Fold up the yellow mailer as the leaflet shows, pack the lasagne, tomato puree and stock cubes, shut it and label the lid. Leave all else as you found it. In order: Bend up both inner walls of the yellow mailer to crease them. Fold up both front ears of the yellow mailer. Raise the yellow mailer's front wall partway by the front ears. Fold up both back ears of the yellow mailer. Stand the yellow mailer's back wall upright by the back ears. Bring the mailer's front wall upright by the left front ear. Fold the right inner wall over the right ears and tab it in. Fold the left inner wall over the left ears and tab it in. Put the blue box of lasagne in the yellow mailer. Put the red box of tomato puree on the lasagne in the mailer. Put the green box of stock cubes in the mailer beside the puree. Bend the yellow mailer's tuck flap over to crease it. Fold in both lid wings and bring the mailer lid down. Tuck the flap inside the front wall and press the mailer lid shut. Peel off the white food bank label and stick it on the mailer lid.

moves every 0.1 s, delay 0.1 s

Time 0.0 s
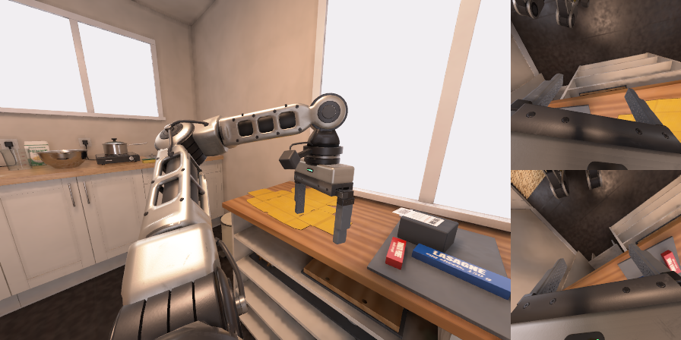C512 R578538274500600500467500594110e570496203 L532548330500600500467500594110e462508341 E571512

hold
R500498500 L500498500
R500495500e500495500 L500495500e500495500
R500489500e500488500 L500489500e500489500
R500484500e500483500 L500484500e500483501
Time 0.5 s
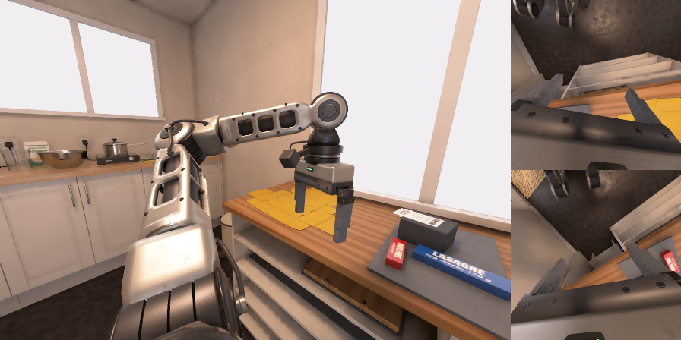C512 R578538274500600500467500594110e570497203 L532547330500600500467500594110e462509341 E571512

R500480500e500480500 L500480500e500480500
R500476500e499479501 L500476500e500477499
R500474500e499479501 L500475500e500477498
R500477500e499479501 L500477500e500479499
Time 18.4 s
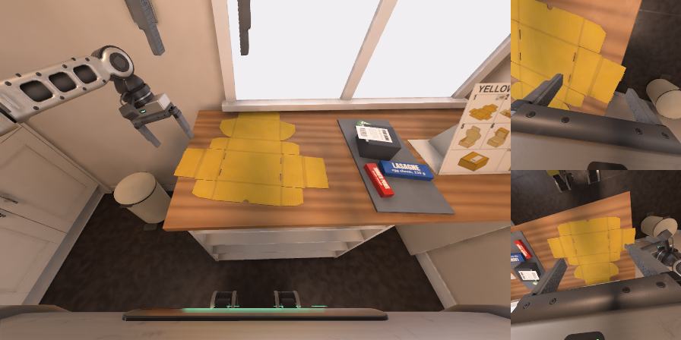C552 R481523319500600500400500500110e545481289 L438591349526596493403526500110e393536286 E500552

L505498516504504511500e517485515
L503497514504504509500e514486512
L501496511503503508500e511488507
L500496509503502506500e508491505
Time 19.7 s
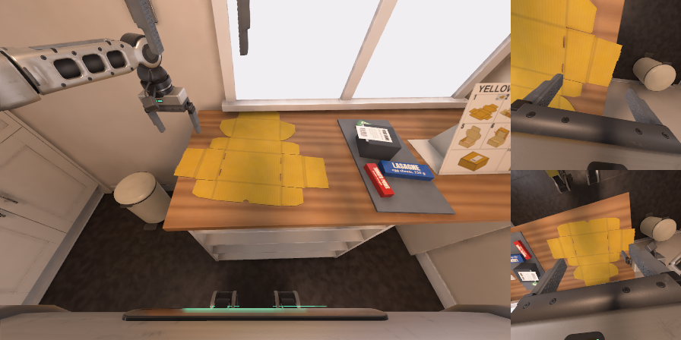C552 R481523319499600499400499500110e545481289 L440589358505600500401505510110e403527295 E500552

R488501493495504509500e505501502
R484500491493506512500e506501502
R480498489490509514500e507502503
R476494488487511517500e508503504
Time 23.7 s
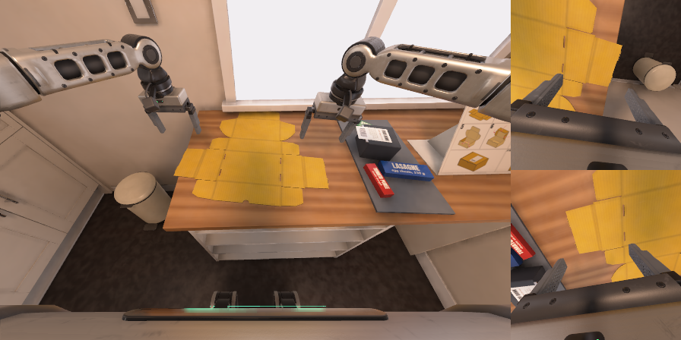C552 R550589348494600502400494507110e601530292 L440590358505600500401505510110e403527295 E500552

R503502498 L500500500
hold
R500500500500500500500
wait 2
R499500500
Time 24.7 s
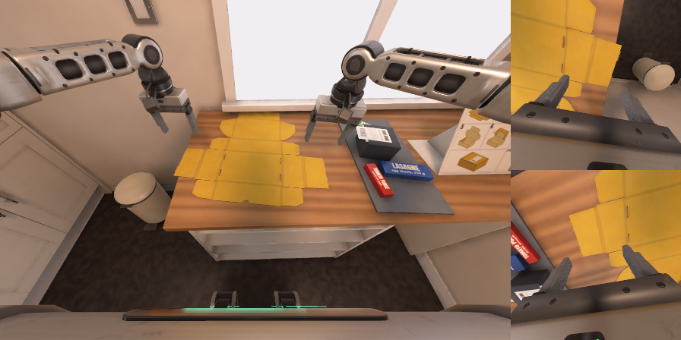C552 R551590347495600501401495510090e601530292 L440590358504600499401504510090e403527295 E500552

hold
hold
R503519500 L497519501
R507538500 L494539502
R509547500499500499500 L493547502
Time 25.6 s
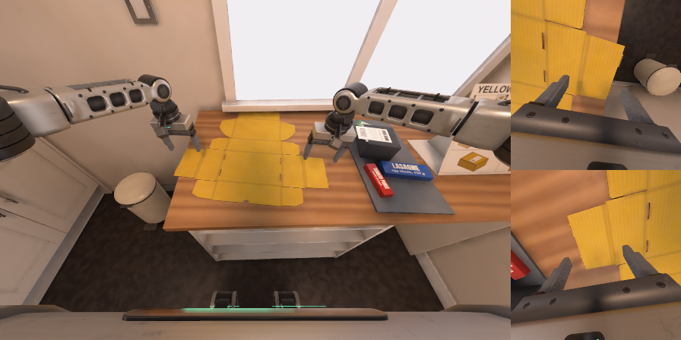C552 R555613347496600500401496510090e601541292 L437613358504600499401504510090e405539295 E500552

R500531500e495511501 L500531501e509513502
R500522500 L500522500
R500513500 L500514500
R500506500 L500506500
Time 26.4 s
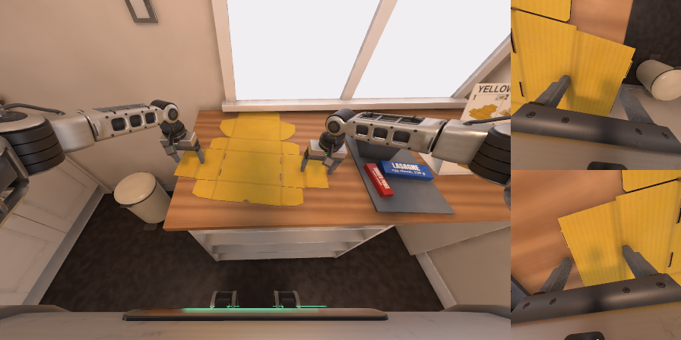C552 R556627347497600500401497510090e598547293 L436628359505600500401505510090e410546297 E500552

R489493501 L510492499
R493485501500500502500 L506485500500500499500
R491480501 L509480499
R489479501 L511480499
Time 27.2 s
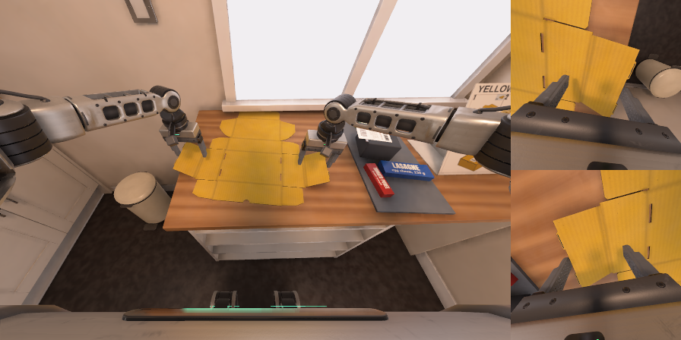C552 R551617347496600500401496510091e598543294 L441617358504600500401504509091e408540297 E500552

R506501499e508497495 L494501501499500497500
R527516497500499503500 L472516503
R523529498 L476530502
R507535499500500502500 L493535501500500499500
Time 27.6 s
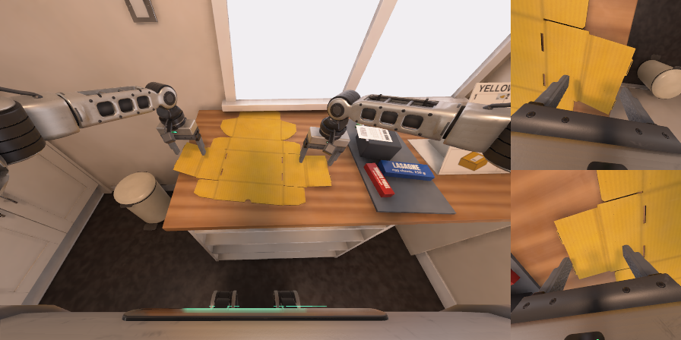C552 R554616347494600500401494509090e600541292 L438616358507600499401507509090e406540296 E500552

R499525500 L501524500
L500508500
hold
hold
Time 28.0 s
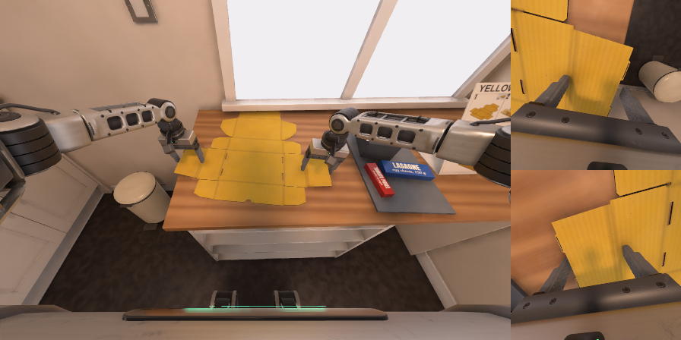C552 R556626347492600500401492509090e599547291 L436626358508600499401508509090e408546296 E500552

R499501501 L508501500500500499500
R497499503500500501500 L515499499
R495490502 L515489498500500499500
R493479501500499501500 L510479499e497486501
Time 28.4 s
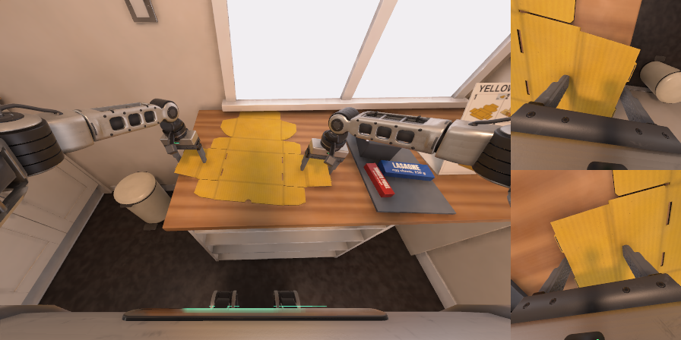C552 R555626347492600500401492510090e599547292 L440626358509600499401509509090e409546296 E500552

R487475501501499502500 L513475499500500498500
R483476502 L516477498
R481481502 L518481498
R480484502 L519485498
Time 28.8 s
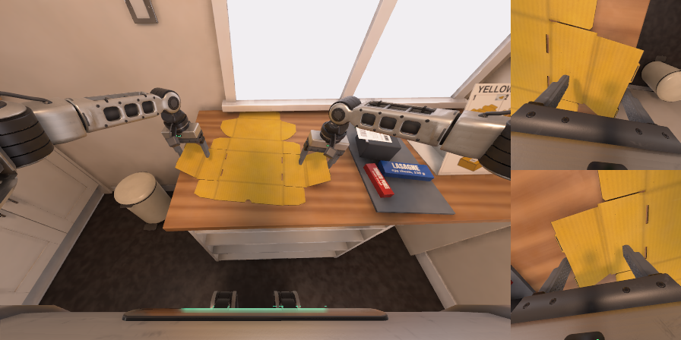C552 R552617348491600501401491509090e599543292 L444617358510600499401510509090e408541297 E500552

R483491501 L516491499
R487497501500500501480 L512497499500500499480
R492502501 L507502499
R497504500500500501460 L502504500500500499460
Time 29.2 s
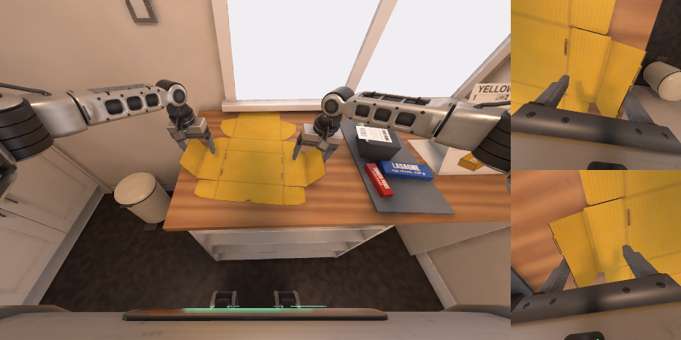C552 R545613348491600501401491509088e596542295 L450613357510600499401510509088e409539298 E500552

R507504499500500501469 L492504501499500500470
R515502499 L485502502
R512501499 L488501501
R504500499
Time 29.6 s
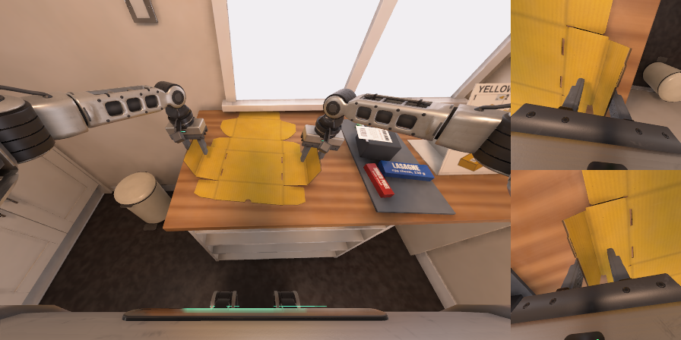C552 R548614348490599501401490509039e598543293 L448614357510599499401510509041e409540297 E500552

L499500500
R500500500500500500469 L500500500500500500468
hold
hold
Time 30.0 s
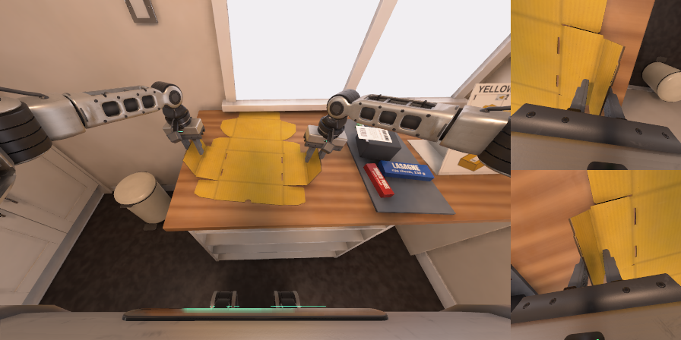C552 R549614348490599501401490509009e599543293 L446614357510599499401510509010e408540297 E500552

hold
R500500500500500500492 L500500500500500500493
hold
hold
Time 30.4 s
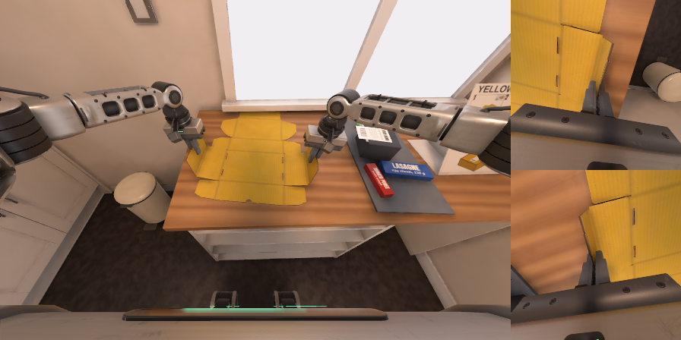C552 R549614348489599501401489509002e599543293 L447614357511599499401511509002e408540297 E500552

hold
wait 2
L498500500
hold
hold
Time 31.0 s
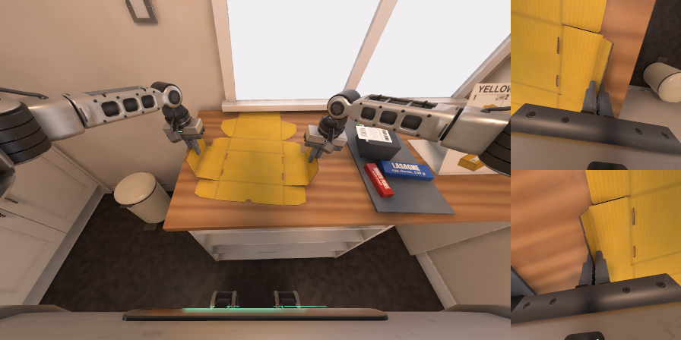C552 R549614348489599501401489509002e599543293 L447614357511599499401511509002e408540297 E500552

hold
R499492498499500498500e499493502 L501492496501500502500
R497483496499499496500e499487503 L504484491501499503500
R494478492500498496500 L509478485501499504500
R490477490499498496500 L514477481501498504500e493482498
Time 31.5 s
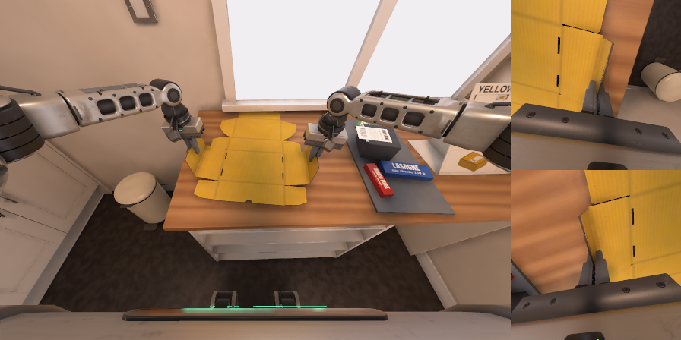C552 R548611347492600501401491508002e599540293 L447611355509600499401509508002e406538296 E500552

R487478489499497496500 L518477477500498504500
R484480487499497496500 L519480475500498503500
R483482486499497497500 L520483475500497503500
R487487486499497499500e499491501 L517488476500498501500
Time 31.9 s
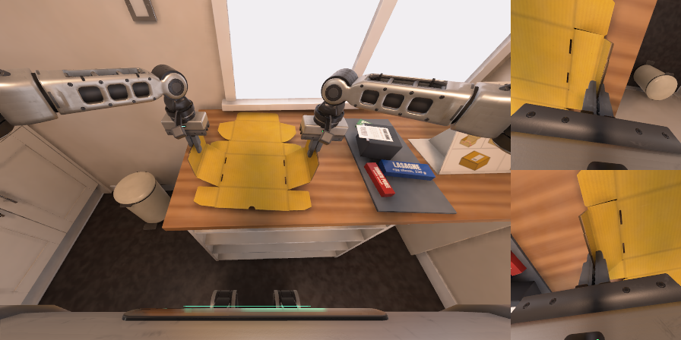C552 R544601342498600500400498504002e598535295 L454601346502600500400502504002e404530295 E500552

R502499488500498507500e515499489 L502499480500498493500
R518511490500498515500e532508474 L484511484500499485500
R525518493500499519500 L477518489500499481500
R522517496500500517500 L480517494500499483500
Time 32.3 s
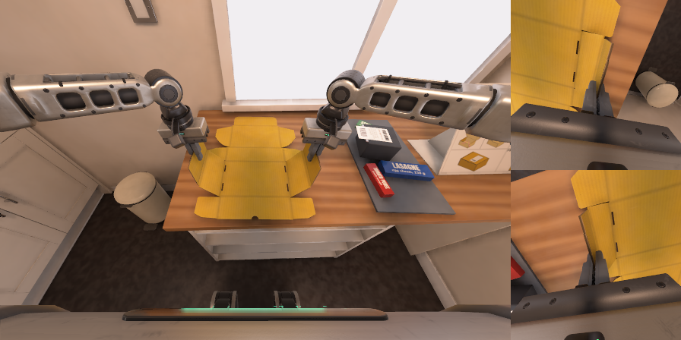C552 R544601337489599500401489500002e604536290 L454601337511599500401511500002e396531289 E500552

R514511499500501510500 L487511498500500490500
R505504500500500503540 L495504500501500497540
R501500500500500500540 L499501500501500500540
R500500500500500499540 L500500500500500501540
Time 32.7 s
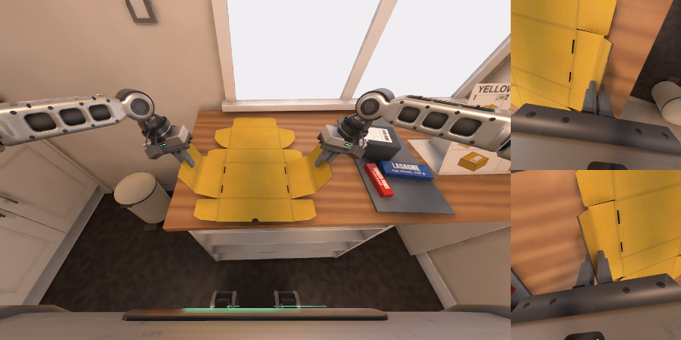C552 R550606336472596500404472499023e612539282 L449606336528596500404528500008e389535281 E500552

R500500500500501499522 L500500500500500501526
hold
R500500500500500500500
hold
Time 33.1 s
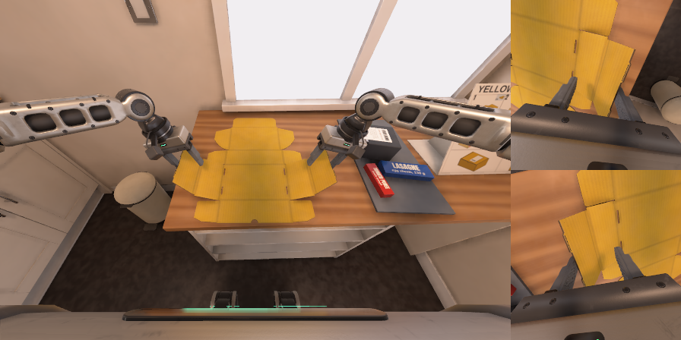C552 R551606336473596500404473500064e611539282 L449606335527596501404527500064e389535282 E500552

hold
hold
hold
L502500500
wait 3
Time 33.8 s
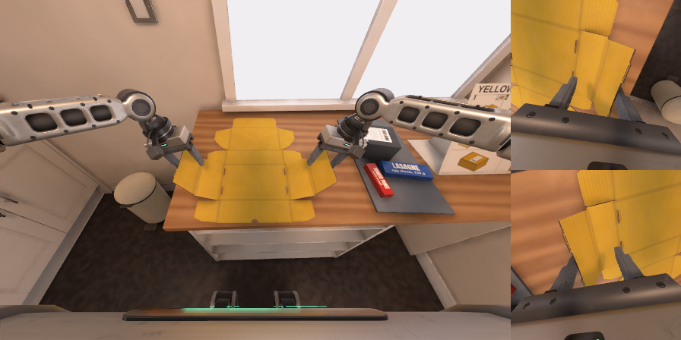C552 R551606336473596500404473500064e611539282 L449606336527596501404527500064e389535282 E500552

R503500480500500496500 L497500479499500503500
R506500460500500493500 L494501459499500507497
R508500451500500491500 L492500451500500509497
R505502453500500491497 L495502454500500509500
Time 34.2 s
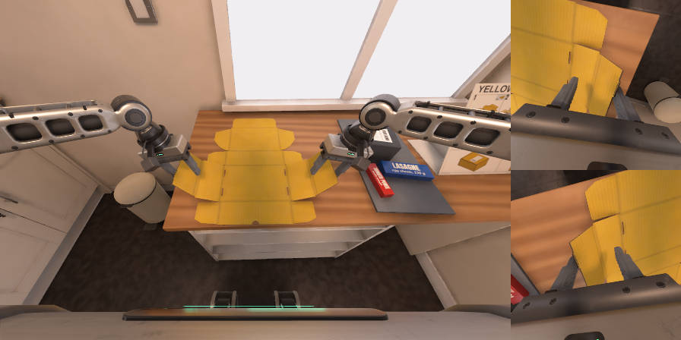C552 R552606327478598500402478500064e615538278 L448606327523597500403523500061e386535278 E500552

R495511462500499492500 L505511462500500508500
R483521472499499493500e492506511 L516520471500500507500e508505511
R474528484499500495500 L524528483499500505500e518509523
R472531494500500496500 L527531493499500504500
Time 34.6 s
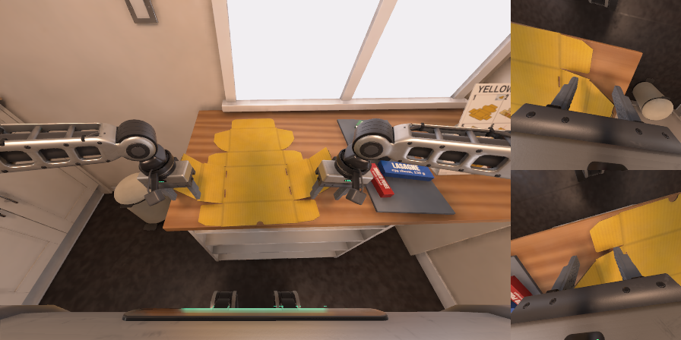C552 R548612310491600500400491499061e616539276 L451612309509600501400509500061e384535276 E500552

R480532497 L520532497
R489530499500500499500 L511530499500500501500
R496523499 L504523500
R499515500 L501515500
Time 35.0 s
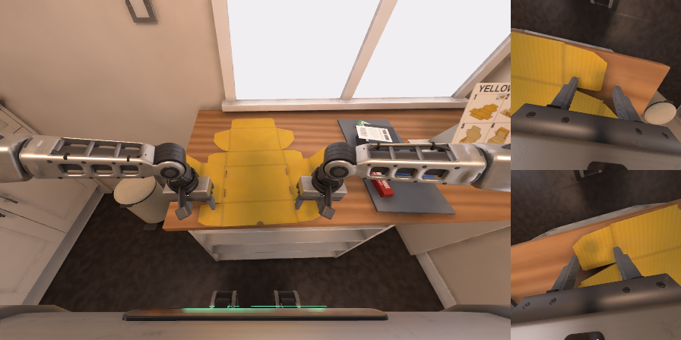C552 R541625308495600500400495499061e608546284 L459625308506600500400506499061e393542285 E500552

R500507500 L500507500
L500503500
hold
hold
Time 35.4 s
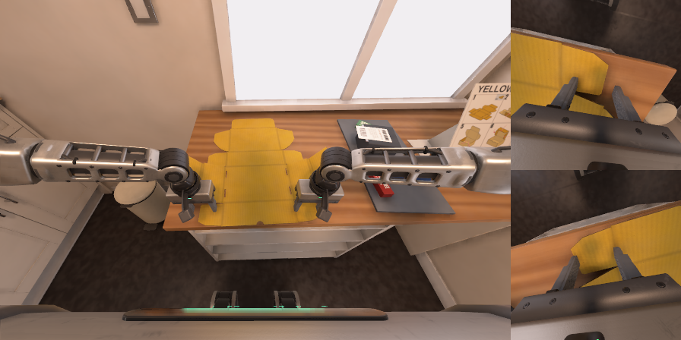C552 R541627309495600500400495499061e607548284 L459627308506600500400506499061e394544285 E500552

R506488501499497501500 L507488494500497499500
R512476502499495501500 L513478489500495499500
R509489501e508491494 L509489491
R503512499e500502499 L502509496
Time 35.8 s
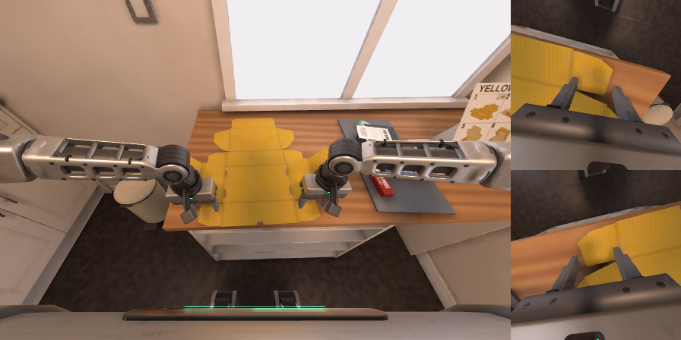C552 R544621309495600499400495495061e609545283 L462622305506600501400506495061e394542286 E500552

R500519500e497506501 L499517500
R500514501 L500514500
R500507500 L500507499
L500503500
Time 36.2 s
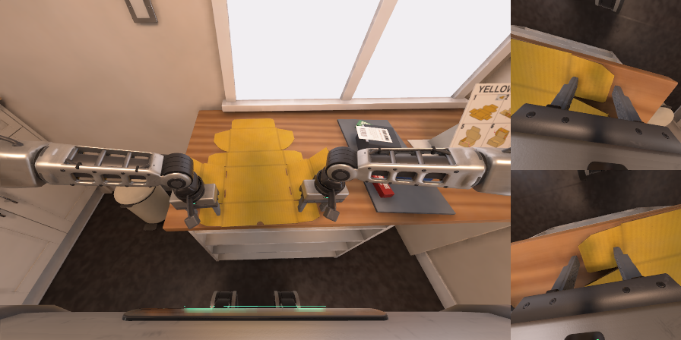C552 R544627309495600499400495495061e609547283 L462627305506600501400506495061e395545286 E500552

hold
hold
R495501499500500501500 L506502500
R490499499 L512500500
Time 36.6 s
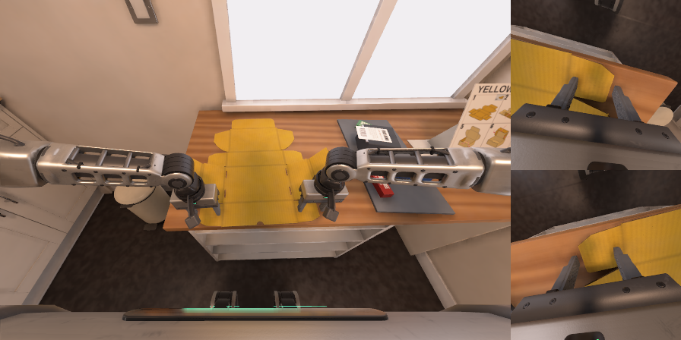C552 R544628309495600499400495495061e609547283 L462627305505600501400505495062e395545286 E500552

R490494499 L512494500500500498497
R494487500 L507488500
R491482500500499503497 L509482500500500497500e500489503
R489482500 L511482500e500491503
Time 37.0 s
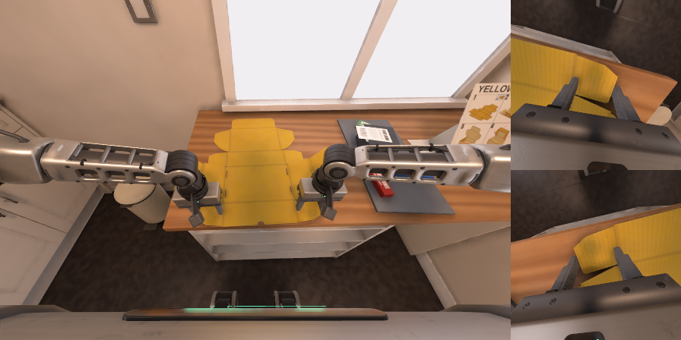C552 R542624309496600499400496495062e608547284 L465624305505600500400505494060e397545288 E500552

R487483499 L513483501e502493504
R485484499 L515484501501501496500
R485488499500500504500 L515488501
R490494499500500505500 L510493501500501495500
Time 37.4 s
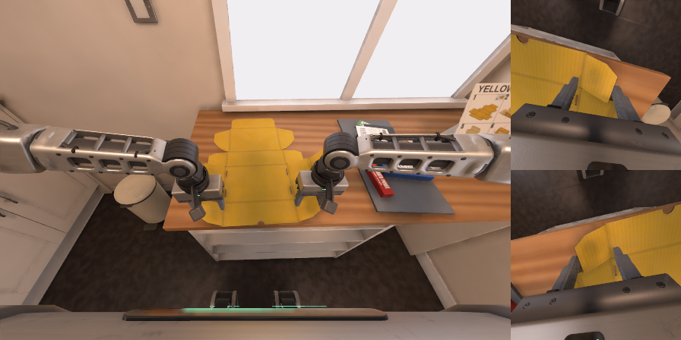C552 R539617309496600499400496495060e608544285 L467617305505600501400505494060e397541289 E500552

R507503500500499511500 L494502500500501489500
R522512501499499517500 L478511499501500483500
R519519501499500519500 L481519499502500481500
R506522500499501517500 L493522500502500483500
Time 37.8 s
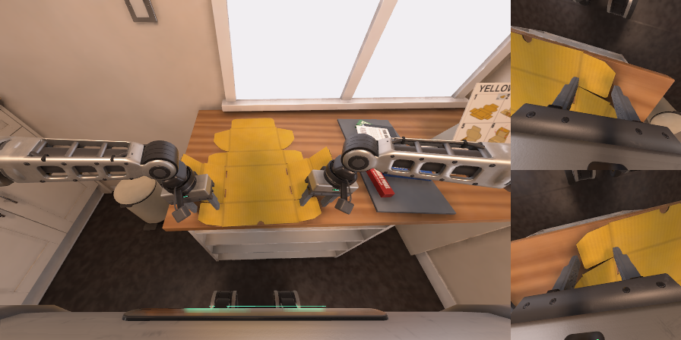C552 R544619309479598498402479494059e614544278 L463619304522598501403522494059e389541281 E500552

R500516500500500511500 L499516501500500490500
R500505501500500504500 L500506500500500496500
hold
hold
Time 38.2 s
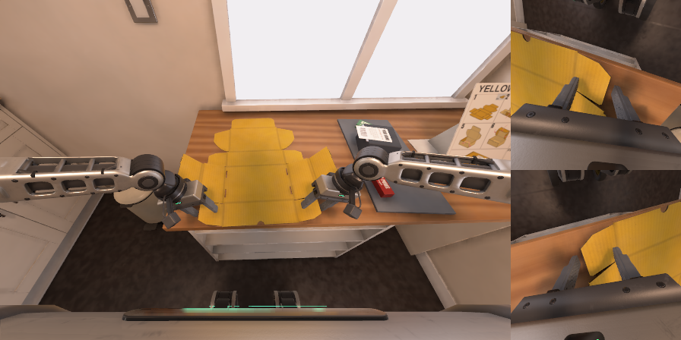C552 R544624309466594498406466495059e618546271 L462624304534594502406534495059e384544274 E500552

R494498500500500504500 L508498500500500496500
R489495500500499508500 L515495501500499492500
R490491500500500509500e502496498 L514490501500499491500
R492486500499500509500e503496496 L510486501501500491500
